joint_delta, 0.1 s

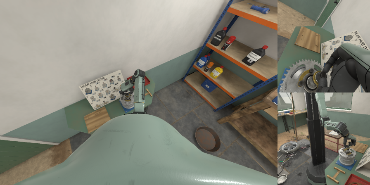R joints 4 23 81 38 -107 -89, 583 80 199, 0 0 -100, -10 100 0, 7, tips 22 37 128, 24 74 130, 8 52 87, -14 48 78. Torso joints 827. Base. Head -3 58. Camera 99 -4 992, 53 -3 -85, -5 -100 0

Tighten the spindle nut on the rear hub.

R510436596485590674493t501503499i501495498m500500496r500500497 B500500500
